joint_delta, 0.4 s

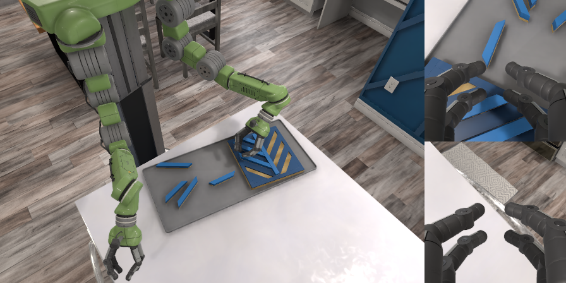R joints 30 -9 47 77 136 84 -90, 534 -546 117, 43 -61 -67, -82 -57 0, 22, tips 18 -19 147, 18 19 147, -18 18 146, -18 -18 147. L joints 6 -2 69 28 92 -126 41, 536 59 89, -6 -73 -68, -100 9 0, 21, tips 18 19 146, 18 -19 147, -18 -18 147, -18 18 147. Torso joints 801. Base. Camera 893 -578 1108, -38 47 -80, 77 63 1

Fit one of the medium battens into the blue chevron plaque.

R500486532480502497501501t500500500i500500500m500501500r500499500 L377639387447497506464499i500500500m500500500r500500500 T496 B500500500
